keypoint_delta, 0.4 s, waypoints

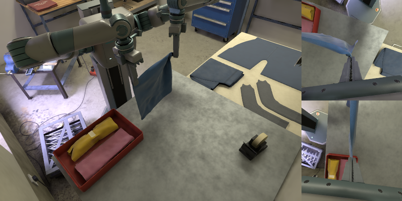R -101 571 646, 9 100 -3, 70 -9 -70, 2. L 101 572 847, 2 99 -11, 28 10 95, 3. Base. Camera 887, -4 73 68, 100 5 0

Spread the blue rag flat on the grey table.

R488516515491500504485502510 L485515512493500508495503517 B500500500
